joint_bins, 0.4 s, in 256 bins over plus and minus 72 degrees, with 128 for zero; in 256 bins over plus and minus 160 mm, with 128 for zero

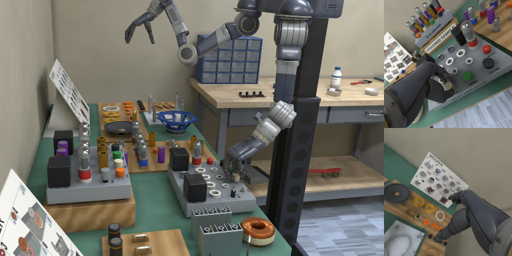R joints 11 63 23 89 -4 -115 -32, 540 -376 375, 0 0 -100, 100 0 0, 96, tips 15 -12 123, 21 106 124, 4 106 125, -13 107 122, -28 104 102. L joints 71 5 -10 97 35 -84 -60, 338 454 65, 3 -1 -100, -100 0 -3, 15, tips 15 -32 124, 24 -62 125, 6 -62 125, -10 -43 56, -22 -41 51. Torso joints 694. Base. Camera 774 1480 595, -25 -91 -33, -97 25 6

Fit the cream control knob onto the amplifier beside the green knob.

128 128 128 128 128 128 128 255 128 128 128 128 128 128 128 128 128 128 128 128 128 128 128 128 128 128 127 128 128 127 54 127 141 131 129 121 129 128 120 130 128 128 128 128 128 128 128 128 128 128
